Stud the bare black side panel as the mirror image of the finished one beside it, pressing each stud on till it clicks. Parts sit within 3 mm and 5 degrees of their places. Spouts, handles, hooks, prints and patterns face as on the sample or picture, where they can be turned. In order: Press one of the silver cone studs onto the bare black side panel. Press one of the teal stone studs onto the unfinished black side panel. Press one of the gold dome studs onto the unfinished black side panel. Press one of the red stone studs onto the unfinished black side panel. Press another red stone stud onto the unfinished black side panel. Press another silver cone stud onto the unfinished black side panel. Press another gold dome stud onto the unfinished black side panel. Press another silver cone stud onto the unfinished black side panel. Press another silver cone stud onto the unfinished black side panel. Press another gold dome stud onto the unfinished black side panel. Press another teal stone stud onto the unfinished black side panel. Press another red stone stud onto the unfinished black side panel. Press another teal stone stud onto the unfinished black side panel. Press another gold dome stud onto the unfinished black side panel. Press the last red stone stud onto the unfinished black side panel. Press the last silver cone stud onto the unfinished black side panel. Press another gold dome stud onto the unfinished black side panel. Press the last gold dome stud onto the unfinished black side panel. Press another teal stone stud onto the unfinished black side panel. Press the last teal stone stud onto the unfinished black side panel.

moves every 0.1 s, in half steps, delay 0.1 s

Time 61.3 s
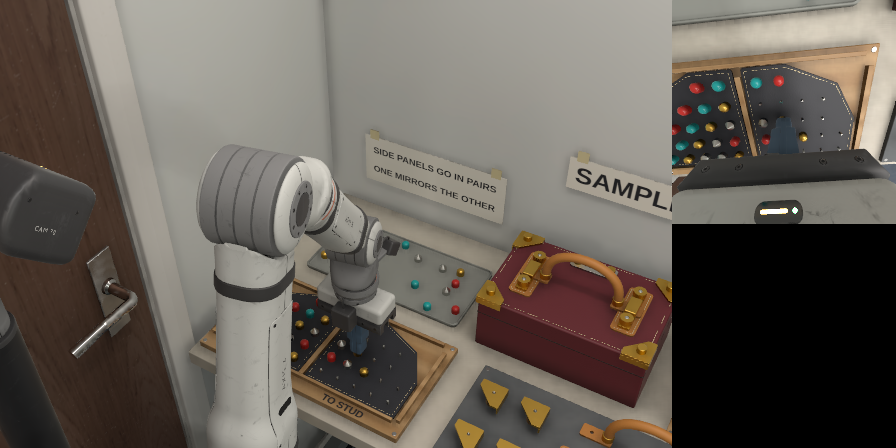C540 R496753472500600501584500446000e473627411

R502524499
R502508499
R502494499
R502492499
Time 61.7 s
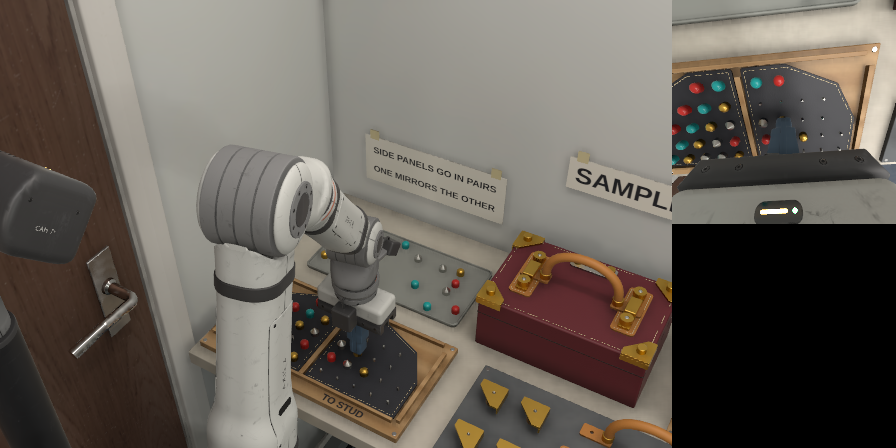C540 R496753472500600501584500446000e473627411

hold
hold
R498498501
R500496503500500500520
R507490515
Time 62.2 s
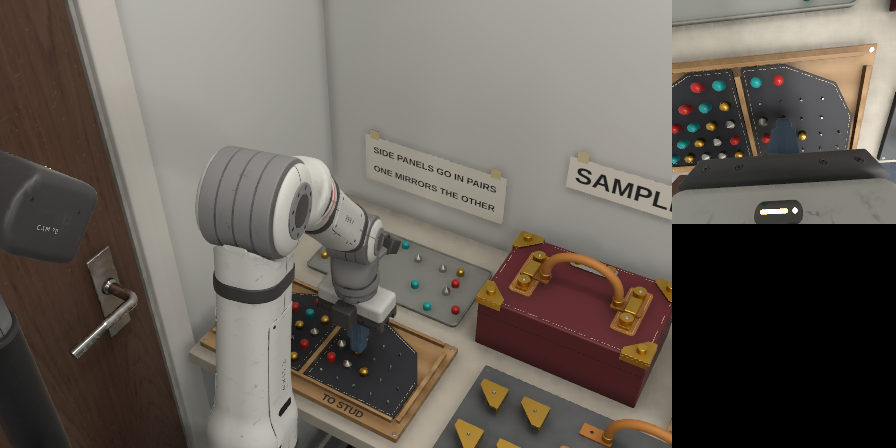C540 R496752471500600500584500446000e473627410

R516486534
R530486562
R542492585
R547498597
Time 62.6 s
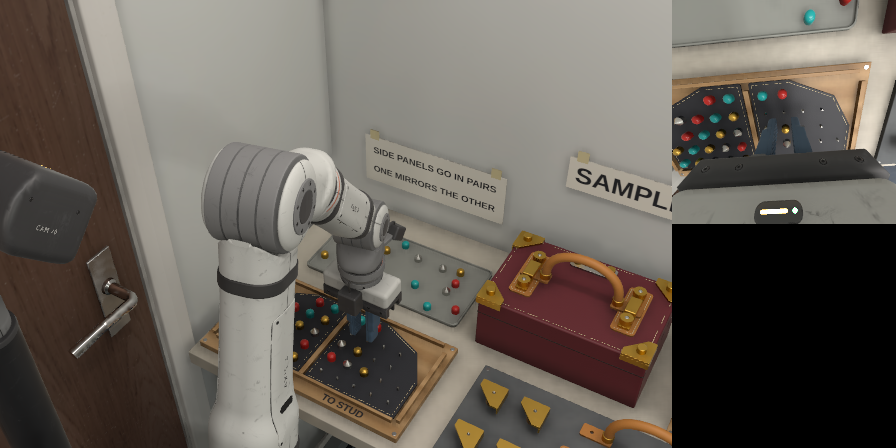C540 R499750478500600500584500446020e475628414

R547498600
R546498598
R548500598
R548502598
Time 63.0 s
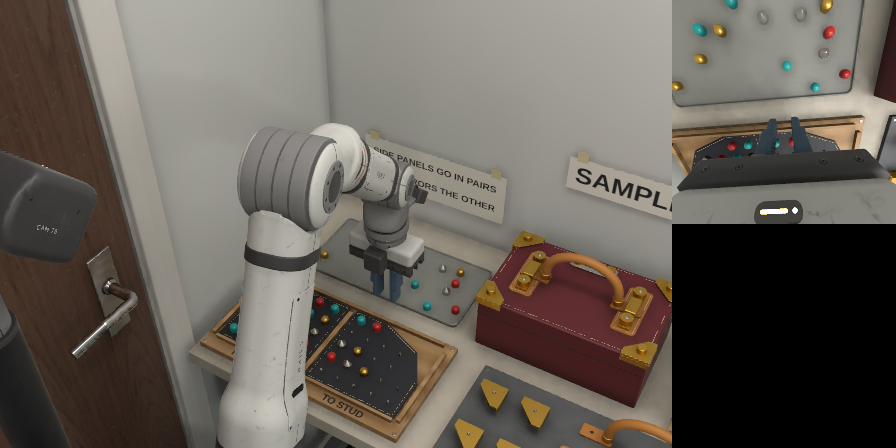C540 R510749499500600500584500446020e481635430

R547504597
R545508591
R540514579
R527520556
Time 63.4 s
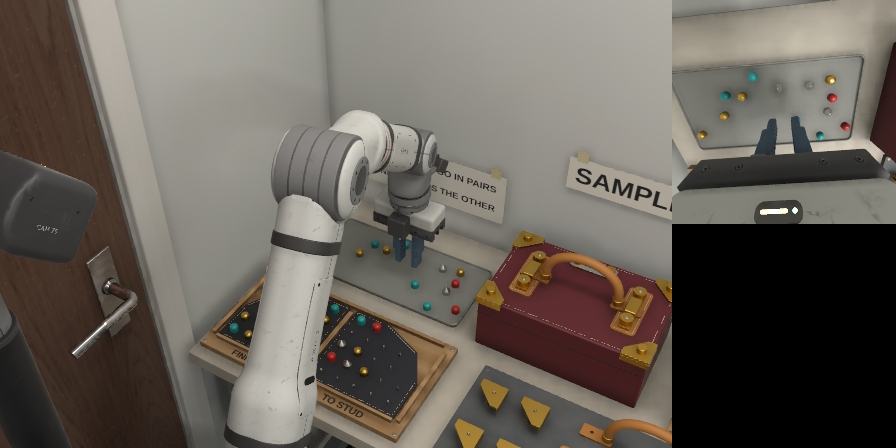C540 R520750519500600500584500446020e488645445

R515522532
R506514513
hold
hold
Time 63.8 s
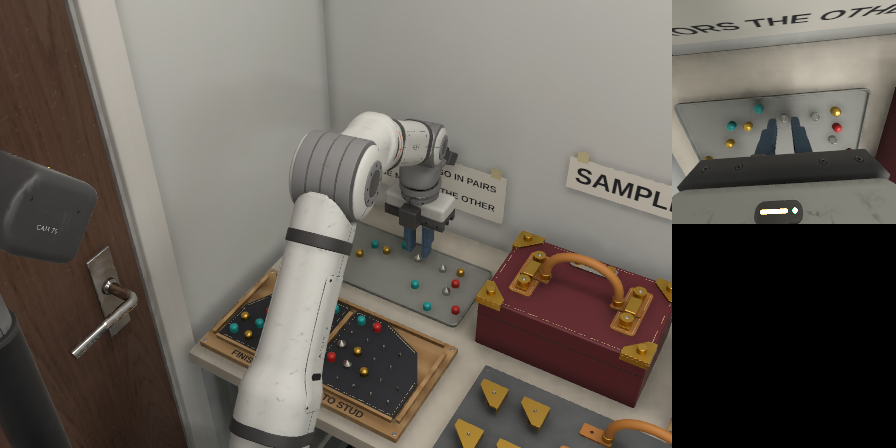C540 R524754527500600500584500446020e491652452

hold
R499512498
R499524498
R500524500
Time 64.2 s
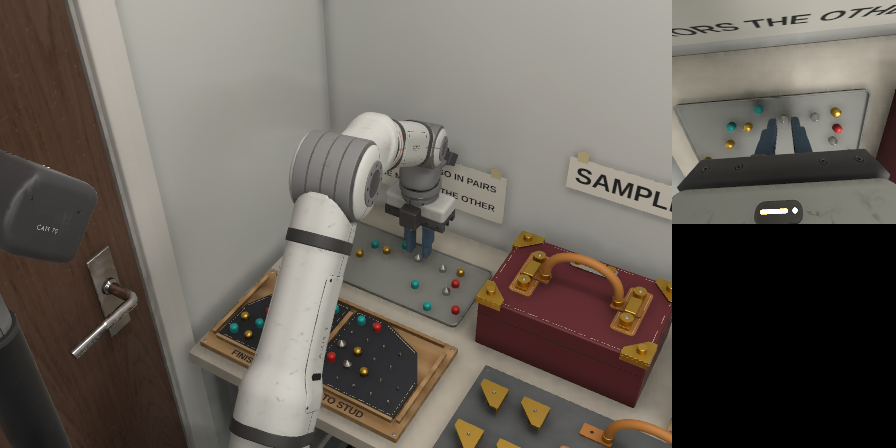C540 R524755527500600500584500446020e491652452

R500516500
R500508500
hold
hold
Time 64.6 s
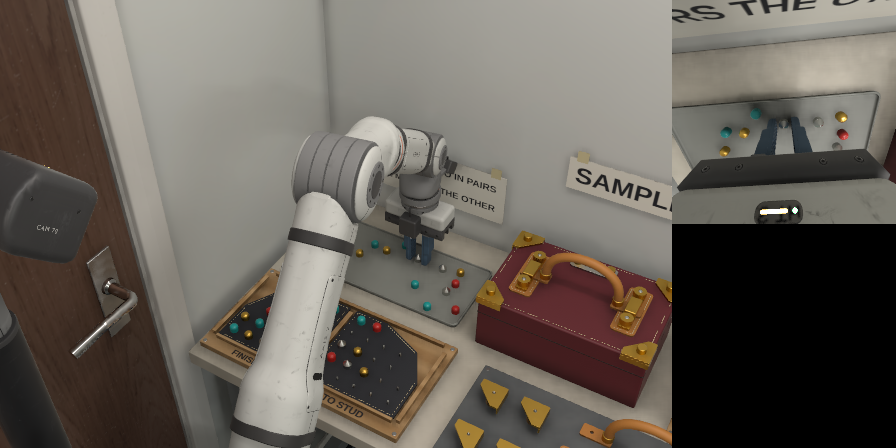C540 R524759527500600500584500446020e492653453

hold
R499498498500500500480
hold
hold
R500500500
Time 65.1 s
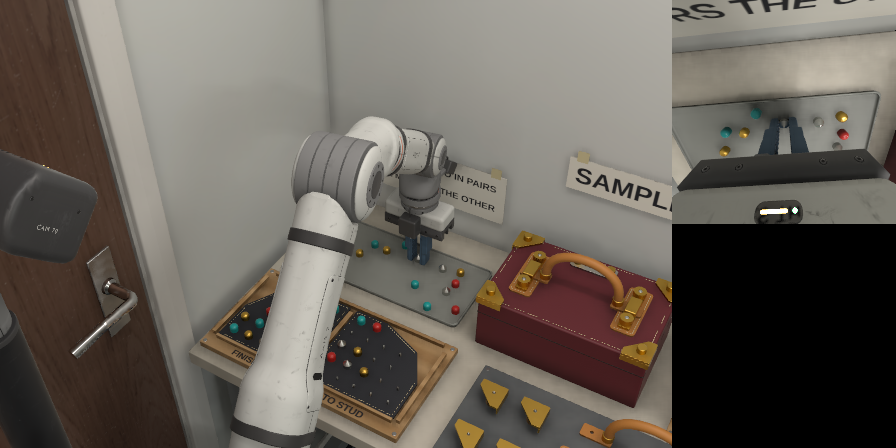C540 R524759527500600500584500446013e492653453

R500490500
R499470498
R494454481
R482448452
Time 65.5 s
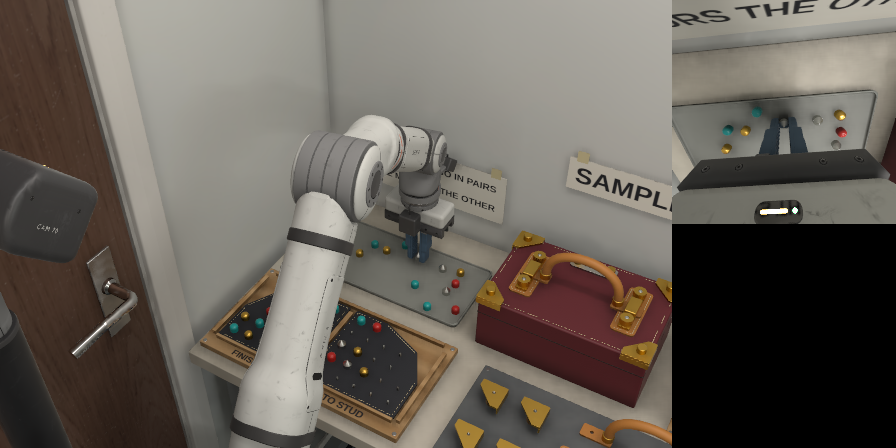C540 R524756527500600500584500446012e492652452

R471456424
R463474408
R461492404
R462498401
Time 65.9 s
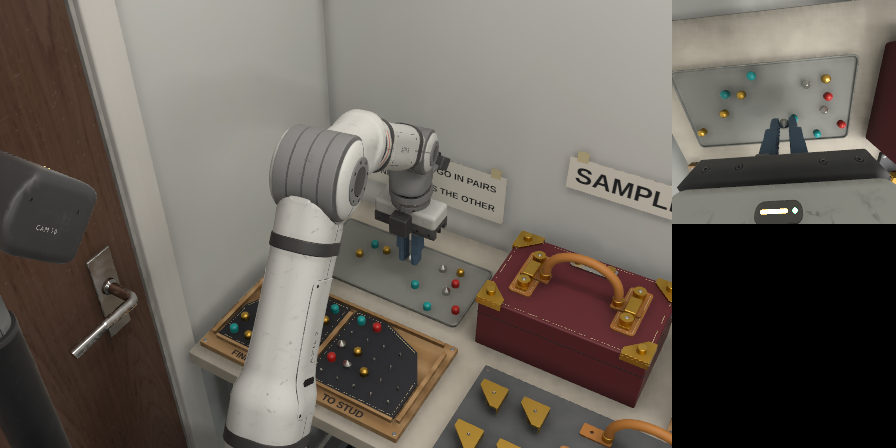C540 R518748513500600501584500446012e486641439

R462500401
R460500399
R460500402
R460500402
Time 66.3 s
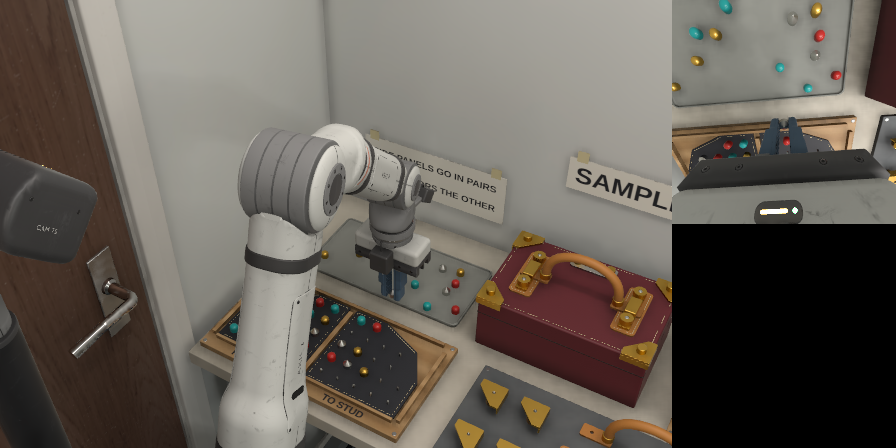C540 R510748493500600501584500446012e480632424

R462500401
R462500401
R461500404
R465502411
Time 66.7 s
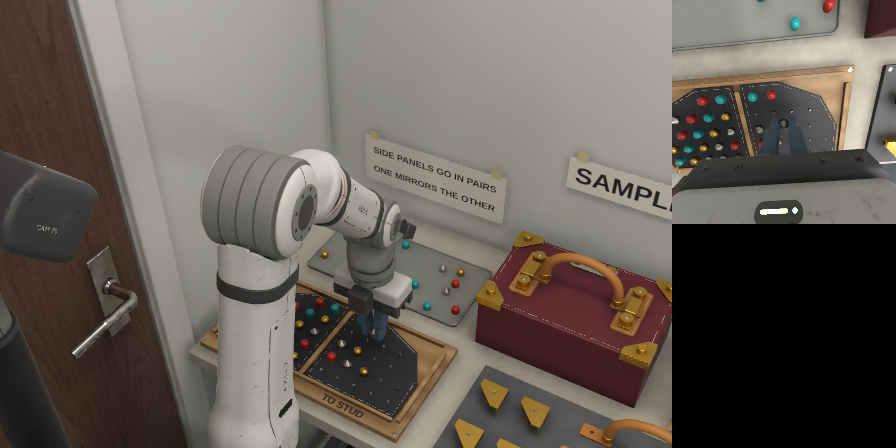C540 R501748472500600501584500446012e473626408

R471504427
R479506449
R489506472
R496504490
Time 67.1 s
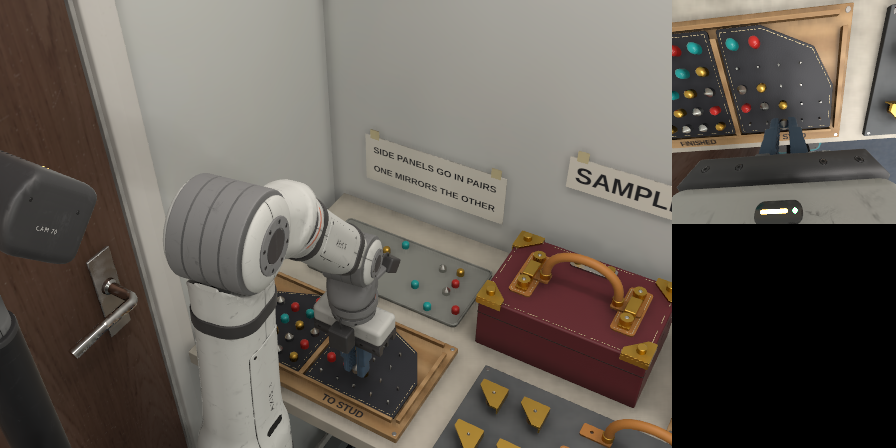C540 R495749456500600501584500446012e468624395

R499500498
hold
hold
R498514501
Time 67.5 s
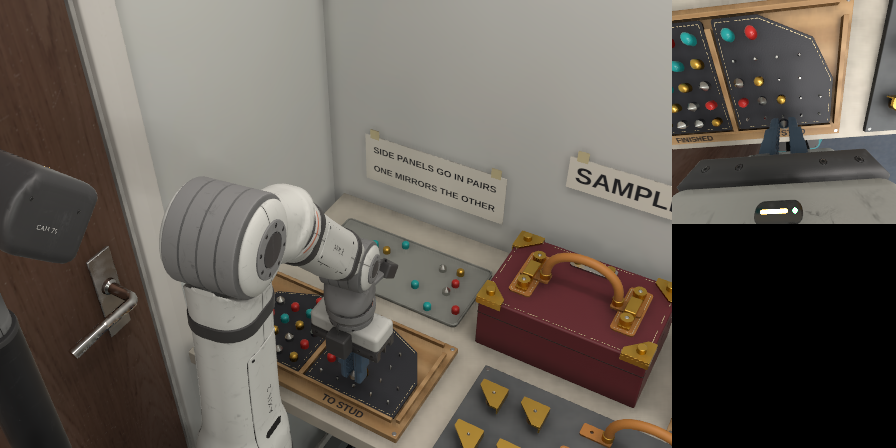C540 R494749455500600500584500446012e468624394

R498526501
R498530501
R498526501
R500528500
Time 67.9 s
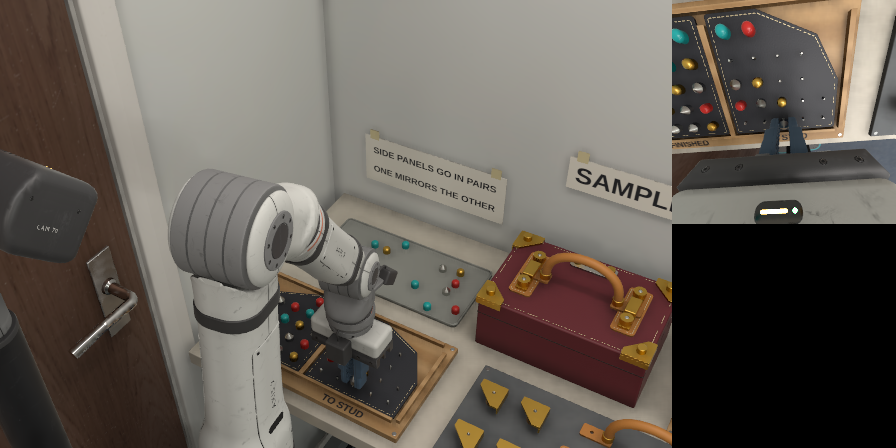C540 R494753455500600500584500446012e469625398

R500528500
R500514500
R500502500
hold
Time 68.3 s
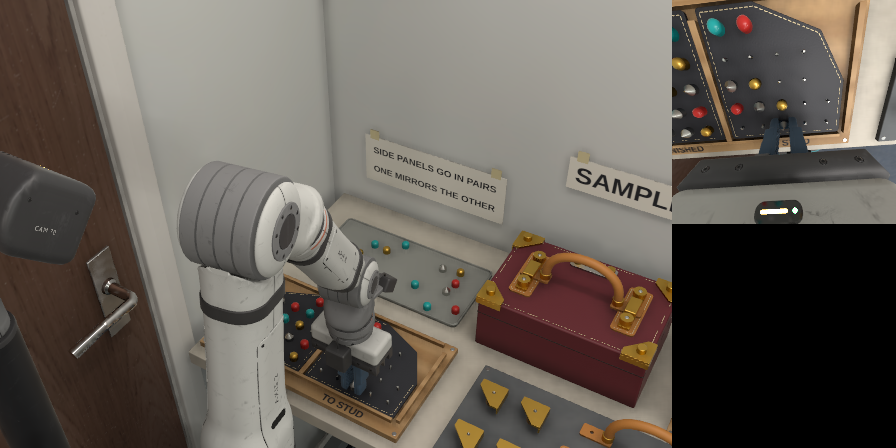C540 R494756455500600500584500445013e471625401

hold
hold
R500498500500500500510
R500498500500500500508
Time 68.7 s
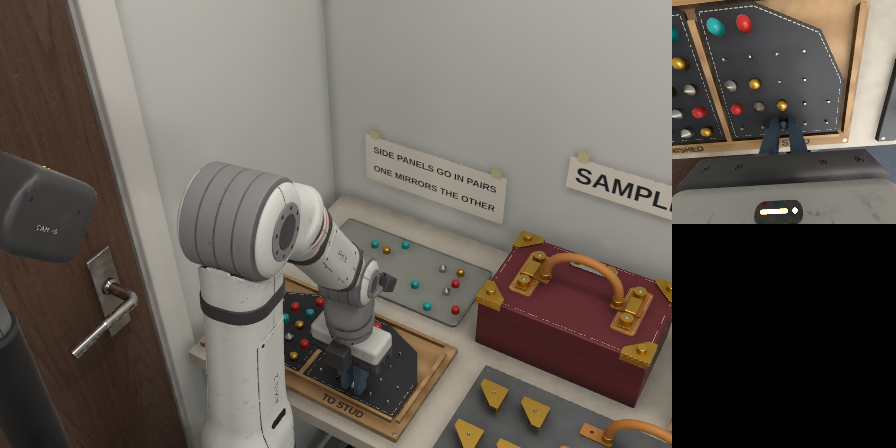C540 R494756455500600500584500446012e470625401

hold
R500494500
R501480502
R507468508
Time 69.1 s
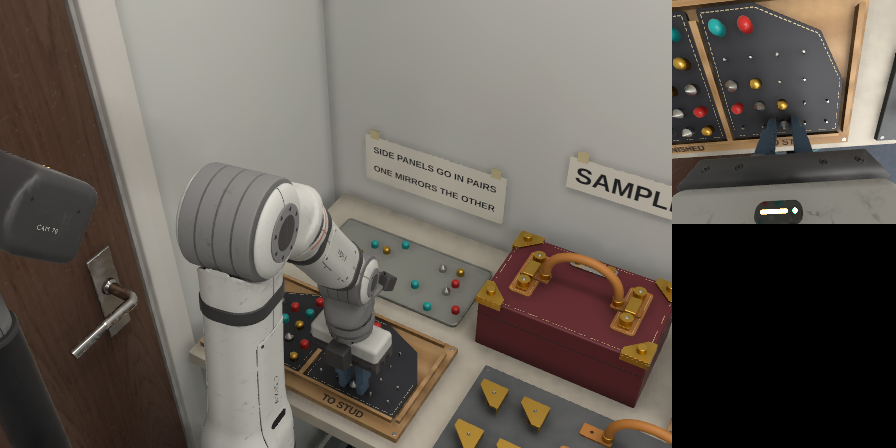C540 R494755455500600500584500446020e470625401

R527468535
R548478562
R561490579
R562496581
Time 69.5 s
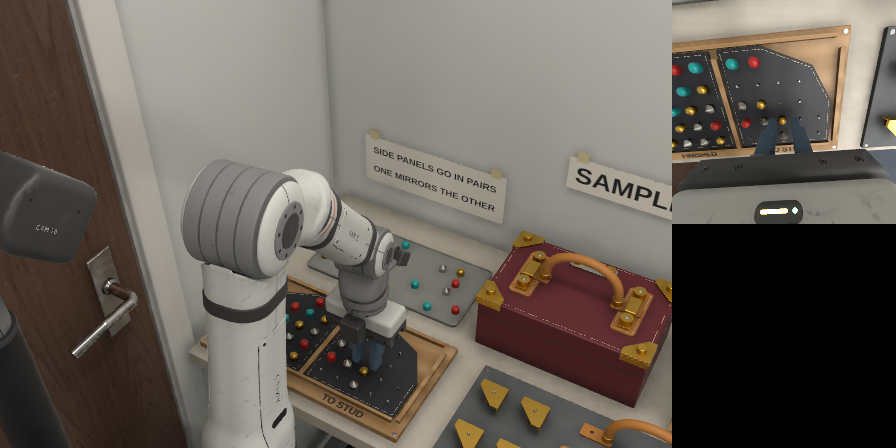C540 R501750464500600500584500446020e471625402

R562498581
R562500581
R562500581
R562500581
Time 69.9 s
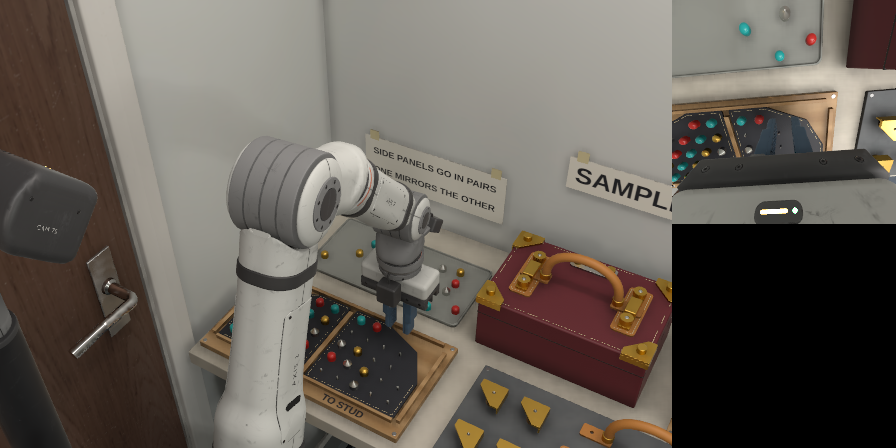C540 R514749481500600500584500446020e480629417

R562500581
R561504579
R557510575
R551516565
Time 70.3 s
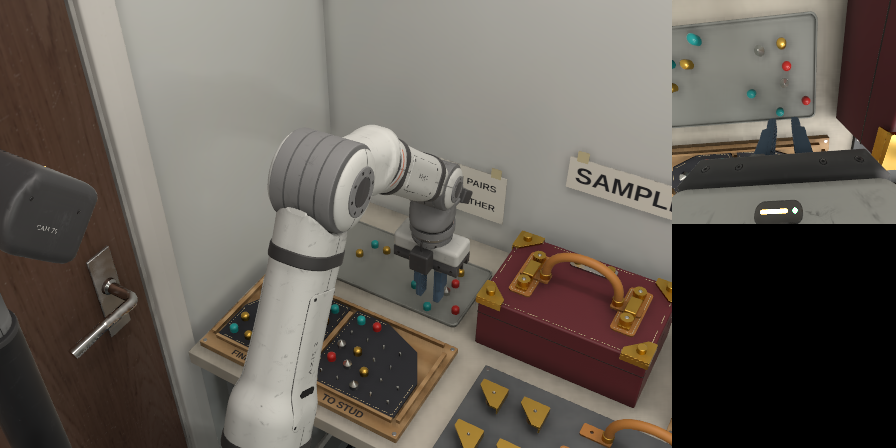C540 R528750498500600500584500446020e488637430

R535520544
R518520524
R505512509
R501504502
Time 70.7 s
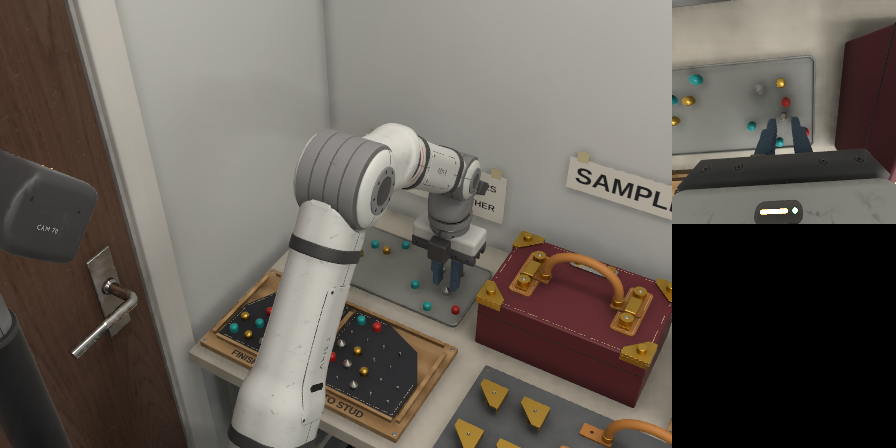C540 R534754506500600500584500446020e494643439

hold
hold
R500512500
R500524500
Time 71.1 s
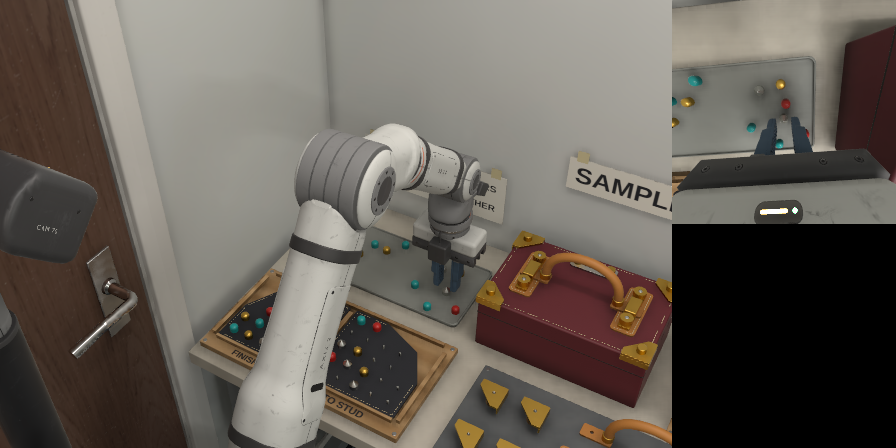C540 R534754506500600500584500446020e495644439

R500524500
R500516500
hold
R500502500
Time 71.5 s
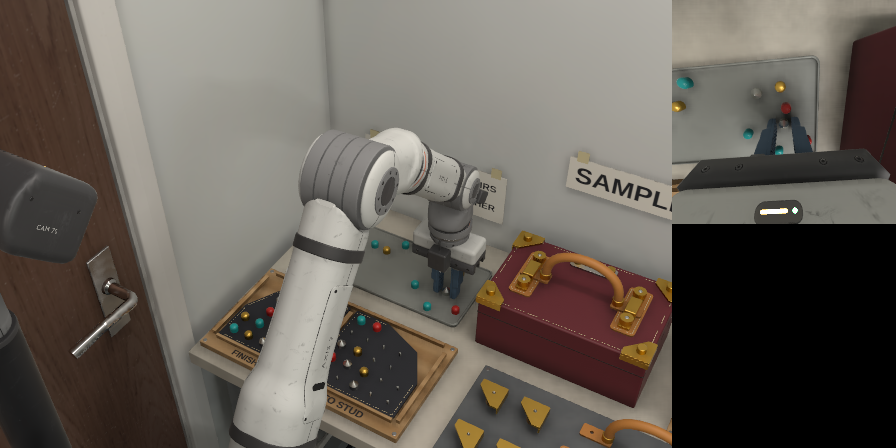C540 R534759506500600500584500446020e496645441

hold
hold
R500500500500500500480
hold
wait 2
